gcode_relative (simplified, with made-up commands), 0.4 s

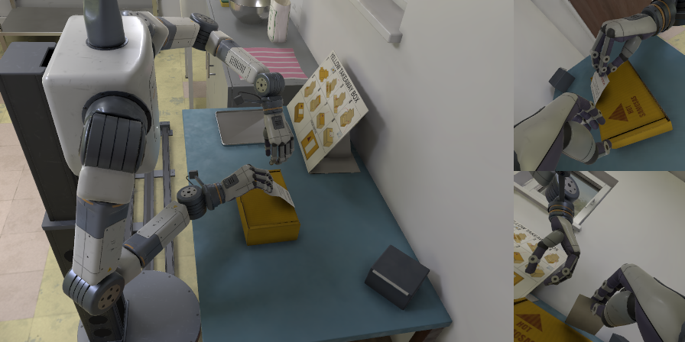R 418 7 953, 86 20 -47, 46 10 88, 0, tips 15 40 124, 21 51 126, 4 52 124, -12 47 121, -28 49 109. L 456 132 938, -1 3 -100, -22 98 3, 26, tips 15 -26 125, 21 -67 125, 4 -67 126, -12 -68 121, -28 -70 109. Base. Camera 196 -828 1761, 17 73 -67, 99 -15 8

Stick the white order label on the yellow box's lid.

T1 G91 G1 X-15.8 Y-1.0 Z-28.7
T2 G91 G1 X1.0 Y-9.4 Z-2.1 A0.0 B0.0 C0.0 S26.3
